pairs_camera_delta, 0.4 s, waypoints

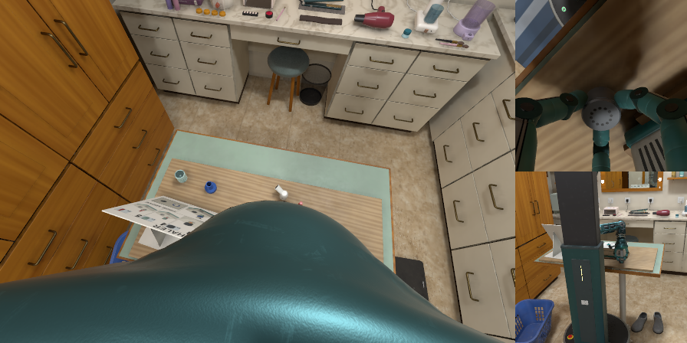R 200 358 773, 0 45 89, -11 -89 45, 33, tips 0 -25 152, 21 12 152, -21 12 151. Base. Head 9 63. Camera 894, 0 -46 -89

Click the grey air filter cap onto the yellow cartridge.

position x=+14 y=-40 z=-53 rotation rx=+0.0 ry=-5.8 rz=-11.5 grip=-15 thumb thumb_x=+0 thumb_y=+24 thumb_z=-12 index index_x=-29 index_y=-17 index_z=-19 middle middle_x=+29 middle_y=-17 middle_z=-18 | base forward=+0 left=+0 turn_left=+0.0
